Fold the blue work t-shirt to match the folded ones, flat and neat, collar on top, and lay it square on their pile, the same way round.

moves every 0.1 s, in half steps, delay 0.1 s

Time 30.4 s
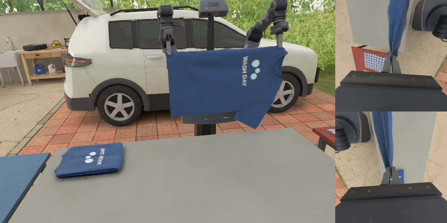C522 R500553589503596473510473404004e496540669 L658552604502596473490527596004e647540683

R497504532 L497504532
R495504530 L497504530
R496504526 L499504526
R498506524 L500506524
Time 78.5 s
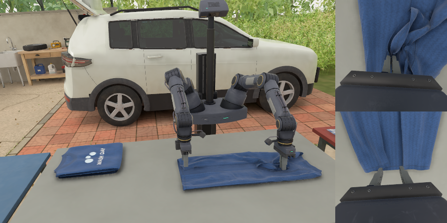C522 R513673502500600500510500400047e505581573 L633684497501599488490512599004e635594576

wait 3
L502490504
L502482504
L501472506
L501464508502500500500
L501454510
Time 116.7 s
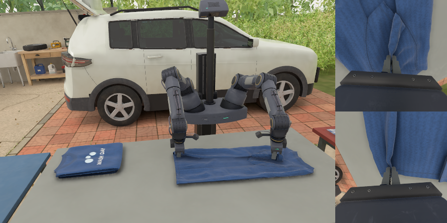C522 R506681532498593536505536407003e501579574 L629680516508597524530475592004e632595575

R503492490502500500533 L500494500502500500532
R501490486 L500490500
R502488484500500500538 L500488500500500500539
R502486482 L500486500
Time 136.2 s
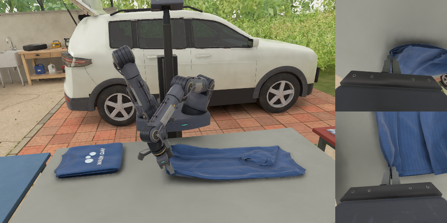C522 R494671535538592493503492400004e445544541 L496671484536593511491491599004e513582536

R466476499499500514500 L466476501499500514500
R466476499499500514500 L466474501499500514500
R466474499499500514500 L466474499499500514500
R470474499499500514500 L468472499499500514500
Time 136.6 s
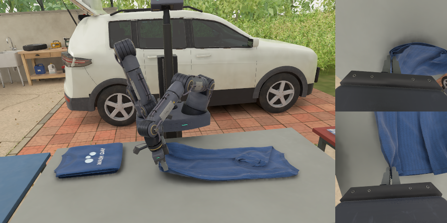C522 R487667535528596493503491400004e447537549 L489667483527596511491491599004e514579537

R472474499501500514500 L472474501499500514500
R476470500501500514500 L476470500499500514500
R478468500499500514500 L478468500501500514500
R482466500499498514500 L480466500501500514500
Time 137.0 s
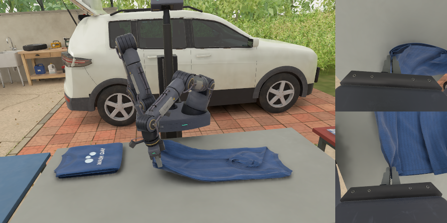C522 R481661534519598493504492400004e448531558 L483661483517598510492491599004e515576537

R482466502499500514500e516478546 L482466502499500514500
R484464500499500514500 L484462500499500514500
R486464503499500514500 L486462503499500514500
R488466501499500512500 L488464501499500512500
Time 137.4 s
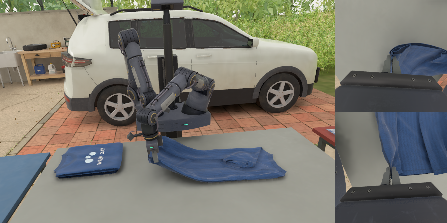C522 R477654534510599492505491401004e450526567 L479654483508599510493491599004e518572538

R492472501499500510500 L492472501499500510500
R494478501499500508500 L496478502
R496484502499500506500 L498484502500500504500
R498490502 L498490502500500504500
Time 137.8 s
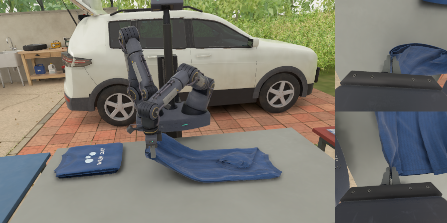C522 R475648534502600491506491401004e449524574 L476648482501600509494491599004e520569539

L500494502
hold
hold
hold
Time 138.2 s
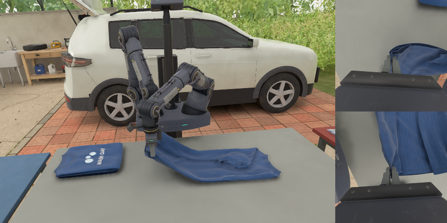C522 R474647534501600491506491401004e449523575 L476647482499600509494491599004e521568539

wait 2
R504498502500500504500 L504500502500500504500
R506498503499500510500 L506500503499500508500
R510500503499500514500 L508498503499500514500
R510500503500500518500 L510498503498500518500
R512500503500500524500 L514500501498500522500
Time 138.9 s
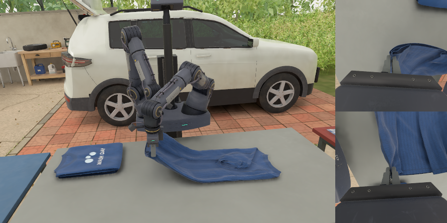C522 R475647534496599491506491401004e453523575 L477647482494599509494491599004e524566538

R514500503497500528500 L514500503497500528500
R516500504497500530500 L516500504499500530500
R516500504497500528500 L516498504499500530500
R512500503498500524500 L514500501500500524500
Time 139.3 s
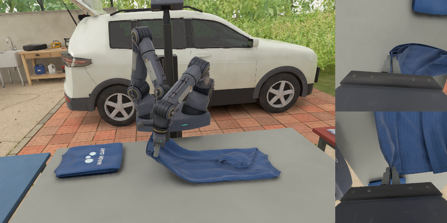C522 R478648534477597490508492401004e467525576 L479648483476597508496491600004e536561538

R510500505498498520500 L510498501498500520500
R508500505498498516500 L506498503498500516500
R506498503501500512500 L506496505499500512500
L504498502499500506500
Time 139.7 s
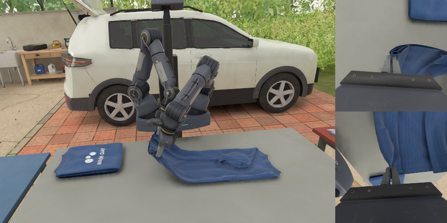C522 R480648535463592488510492401004e478528577 L482648483461592507497491600004e546561537

hold
hold
hold
R500500502
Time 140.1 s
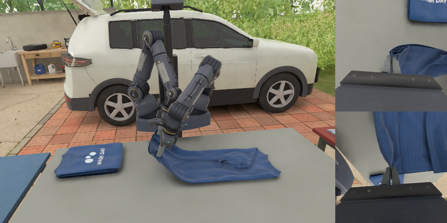C522 R480648535460591489510492401004e479528576 L482648483459591507497491600004e548561537

hold
L500500502
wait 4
B500505500
B500513500
L502498502 B501524500
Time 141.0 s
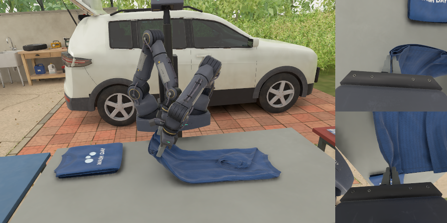C522 R480648535461591489510492401004e480528576 L482648483459591507497491600004e548561537

B501533500
B501542500
B501549500
B502556500
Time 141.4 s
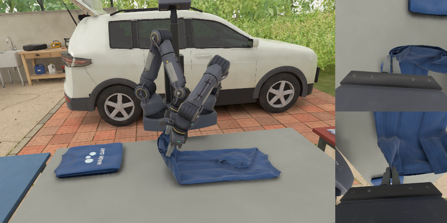C522 R493648536461591489510492401004e493528577 L495648483459591507497491600004e561561537

B502563500
B502568500
B502571500
B502572500
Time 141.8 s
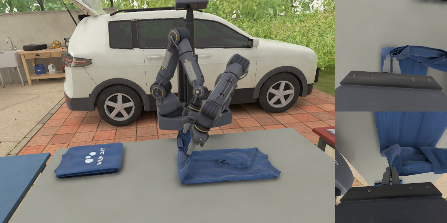C522 R518648537461591489510492401004e518528579 L520648485459591507497491600004e586561539

B502572500
B502572500
B501569500
B501567500
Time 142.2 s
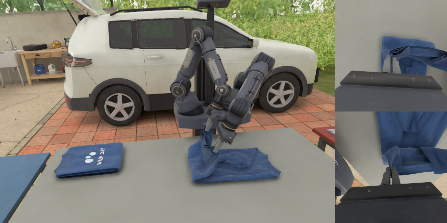C522 R548648539460591489510492401004e547528581 L550648487459591507497491600004e615561541

B502560500
B502554500
B501548499
B501539500
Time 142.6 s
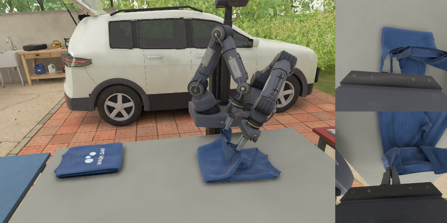C522 R574648541460591489510492401004e573528583 L576648489459591507497491600004e641561543

L496498504 B501531500
B501521500
B500511500
hold
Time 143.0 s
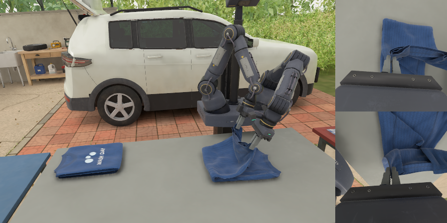C522 R587648542460591489510492401004e587528584 L589648490459591507497491600004e654561544

hold
hold
hold
hold
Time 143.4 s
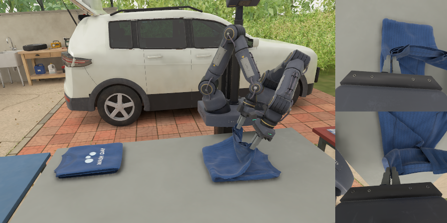C522 R587648542461591489510492401004e587528584 L589648490459591507497491600004e655561544

hold
hold
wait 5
R500502502500500502500 L500502502500500502500
R502506502 L502506502500500504500
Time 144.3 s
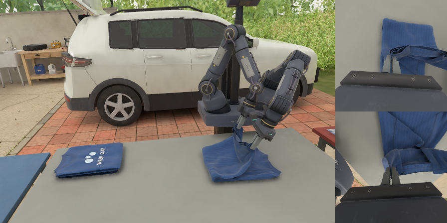C522 R588648542460591489510492401004e587528584 L589648490459591507497491600004e655561544

R504510502499500506500 L504510500499500506500
R504514500499500508500 L504514500497500506500
R506518501501500510500 L506520499497500508500
R508522501501500510500 L508522499497498512500
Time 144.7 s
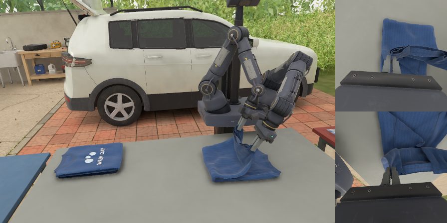C522 R588650542456589489510493401004e591530583 L590650490455589506498492600004e657562543

R510524501501500512500 L510522497499498512500
R510524503501500512500 L510522499499500512500
R510524503499502510500 L510524499497500512500
R510522501499502510500 L510522499497498512500
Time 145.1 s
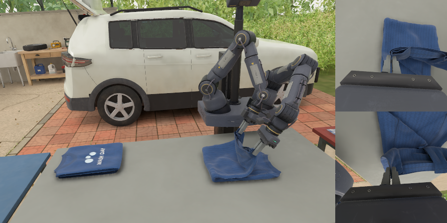C522 R590656542449585490510494401004e600536581 L592656489448585505497493600004e663566541

R512524501501500512500 L512524499497498512500
R512524501501500512500 L512524499499500512500
R512524501501500512500 L512524499499500512500
R512522501501500512500 L512524499499500512500
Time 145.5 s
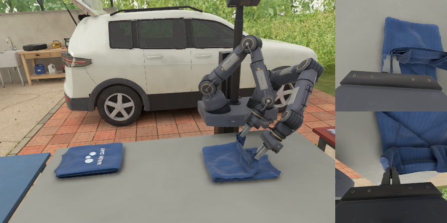C522 R593661542442581490510495401004e609543579 L595661488441581503497494600004e669571539

R512524503501500512500 L512522501497500512500
R512524503499500510500 L514522501497500512500
R514524501499500510500 L514524501497498512500
R516524500499500512500 L514526499499498512500
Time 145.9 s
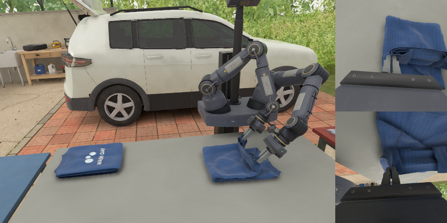C522 R596666542435576491510496401004e616550578 L598666488434575502497495600004e676577538

R516528502499500512500 L516528500499500512500
R516528502499500512500 L516526502499500512500
R516526502499500512500 L518526502499500512500
R518524502499500510500 L516524502499500512500
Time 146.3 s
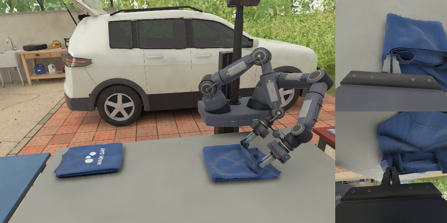C522 R599672542429569490510496401004e623559577 L601672488428569501497496600004e683585538

R520520502499500510500 L518520502499500512500
R520518502499500510500 L520516502499500510500
R522514502499500508500 L524514502499500508500
R524512502499500506500 L526512502499500506500
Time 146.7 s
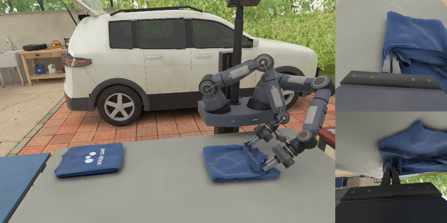C522 R604676542424564490510497401004e628568577 L606676488423563500497496600004e689593539

R528510503 L528510505500500504500
R530508503500500502500 L528508505
R528506503500500502500 L526506504500500502500
R524504504500500502500 L524502502
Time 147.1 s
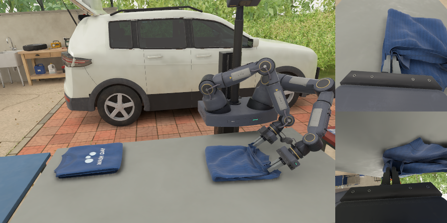C522 R610678542422562490510497401004e631573578 L611678488421561500498496600004e694597540

R518502504e509516507 L518500502500500502500
R512500503 L512498501
R506500501500500500500 L506500503
hold
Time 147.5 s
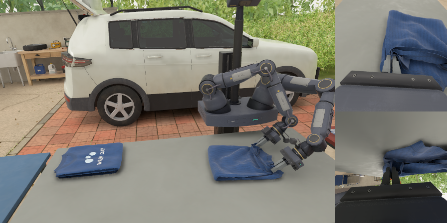C522 R614678542421561490510497401004e632576579 L615679488420560500497496600004e697598542

hold
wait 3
R496498502
L496498502
hold
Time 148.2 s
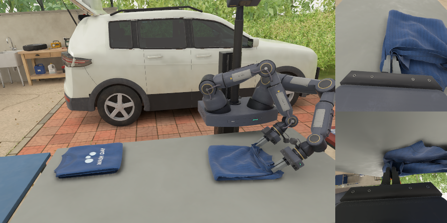C522 R613678542421561490510497401004e632576579 L615679488420560500497496600004e697598542

L498498502
R498500502
hold
L498498502
R494492501 L494492501
R488484501 L490484501
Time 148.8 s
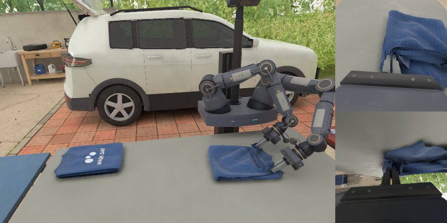C522 R613679542421561490510497401004e632576579 L615679488420560500497496600004e697598542

R482474500500500498500 L484472500500500498500
R478464500 L480462500500500496500
R470454501500500496500 L472452499
R464446501500500496500 L466444501498502496500
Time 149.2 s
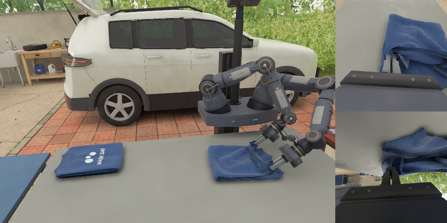C522 R610674542422561490510497401004e630571579 L613674488421561500497496600004e696594541

R460440498500500496500 L462438498499502494500
R458440498500500496500 L460438500501500494500
R458440500500500496500 L460440500500500496500
R458442500501500494500 L460442500500500496500
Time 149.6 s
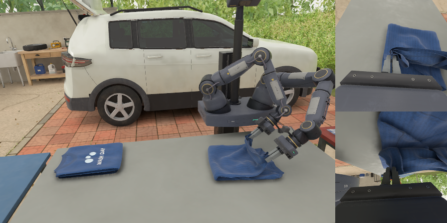C522 R603662541424564490510497401004e623558580 L605662488423564501498496600004e690584541

R458442500 L460442498500500496500
R456442500500500496500 L458442498501500494500
R456442500500500496500e452448516 L456442500501500494500
R456442498501500494500e448448517 L454442500501500494500
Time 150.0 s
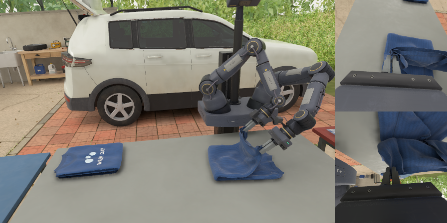C522 R594651541426567490510497401004e614546582 L598650487425566501498496600004e684575541

R456444498501500494500 L454446500500500496500
R454446500 L454446498498500496500
R452450499498500496500 L452450499499500494500
R450452499498500496500 L450452501501500494500
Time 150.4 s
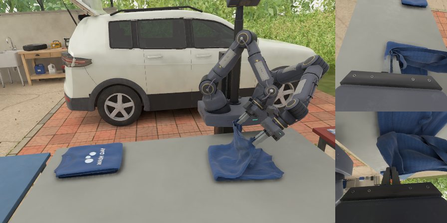C522 R585639540429570491510497401004e602535586 L588639486428569501497496600004e676567542

R448454499501500494500 L448454499501500494500
R448456499 L448456499
R446456499500500496500 L446456499498500496500
R444458499500500496500 L446460499499500494500
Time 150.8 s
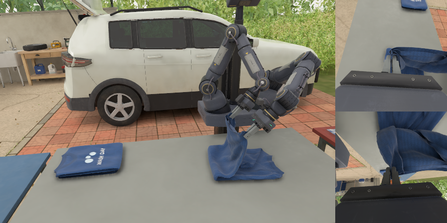C522 R575630540432573491510497401004e588527589 L578630486430572501497495600004e666563543

R440460500501500494500 L442460499501500494500
R440464500501500494500 L442464501501500494500
R446468499500500496500 L446468501500500496500
R454472500500500498500 L454472502500500496500
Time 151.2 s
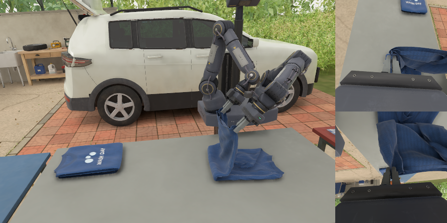C522 R563622539435576491510497401004e572522592 L566622485434575502497495600004e654561544

R466478501500500498500 L466478499
R476484502 L476486500498500498500
R486492503 L486492503
hold
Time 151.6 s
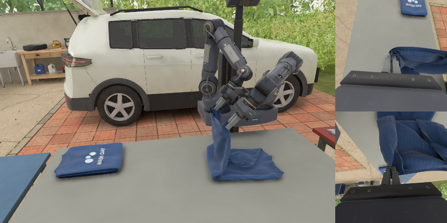C522 R555617539437577491510497401004e562520595 L558618485435576502497495600004e646562544

L500496502
R502498502
hold
L502498502500500500500
